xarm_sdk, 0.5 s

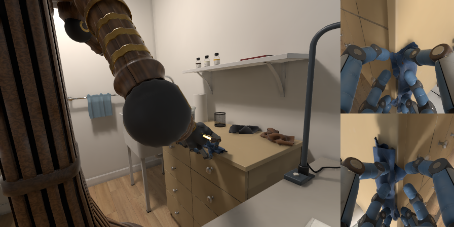R 542 -176 156, 64 10 -76, -58 71 -40, 44, tips 0 -32 179, 32 0 179, 0 32 179, -32 0 179. L 547 -38 156, 64 -11 -76, 59 70 40, 43, tips 0 32 179, 32 0 179, 0 -31 179, -32 0 178. Base. Camera 0 -781 494, 48 86 -18, 86 -50 -7
right.set_servo_cartesian([541.8, -176.1, 155.7, -152.1, 31.0, -125.3])
right.set_gripper_position(192)
right.move_thumb(0.0, -31.9, 178.8)
right.move_index(32.3, 0.3, 178.7)
right.move_middle(-0.1, 31.7, 178.6)
right.move_ring(-32.0, -0.2, 178.8)
left.set_servo_cartesian([547.1, -37.5, 155.5, 152.3, 31.4, 124.6])
left.set_gripper_position(189)
left.move_thumb(0.0, 31.6, 178.6)
left.move_index(32.2, -0.4, 178.9)
left.move_middle(-0.2, -31.4, 178.8)
left.move_ring(-31.6, 0.0, 178.4)
base.move(0.0, 0.0, 0.0)

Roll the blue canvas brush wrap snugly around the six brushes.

right.set_servo_cartesian([541.6, -176.6, 153.1, -152.6, 30.8, -125.6])
right.set_gripper_position(185)
right.move_thumb(0.0, -30.4, 178.7)
right.move_index(32.7, 0.1, 178.9)
right.move_middle(-0.1, 31.3, 178.6)
right.move_ring(-31.6, 0.0, 178.8)
left.set_servo_cartesian([546.6, -37.5, 153.3, 152.4, 30.9, 124.6])
left.set_gripper_position(190)
left.move_thumb(0.0, 31.8, 178.6)
left.move_index(32.9, -0.5, 178.9)
left.move_middle(-0.2, -31.5, 178.7)
left.move_ring(-28.2, -4.5, 177.8)
